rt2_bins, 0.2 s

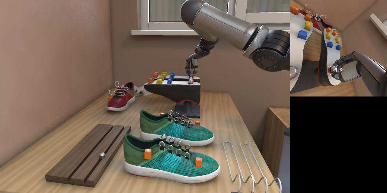R -113 -588 173, 0 0 -100, -12 -99 0, 10, tips 11 26 104, 21 49 106, 5 49 105, -9 34 53. Base. Camera 855 112 382, -66 -70 -27, -73 68 0

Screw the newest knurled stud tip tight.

0 129 128 128 128 128 58 255 129 130 128 128 128 128 128 128 128 128 128 127 128 128 128
